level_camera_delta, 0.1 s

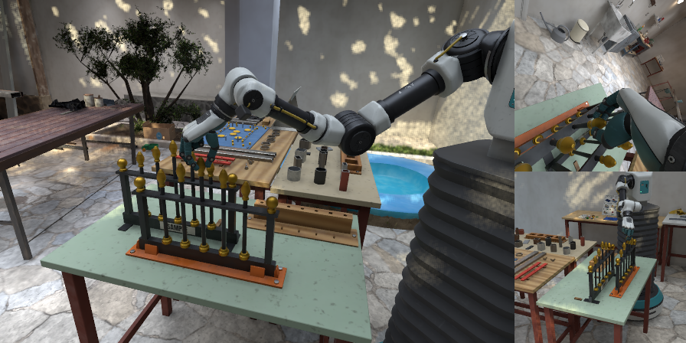R -135 271 707, -3 98 18, -96 2 -27, 15, tips 14 29 124, 23 57 125, 5 60 125, -10 43 56, -22 42 51. Base. Camera 585, 1 38 93, 100 -4 0

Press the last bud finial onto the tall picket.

R502502500500500500485t504528490i498488495m500487494r500499500l501500500 B500500500
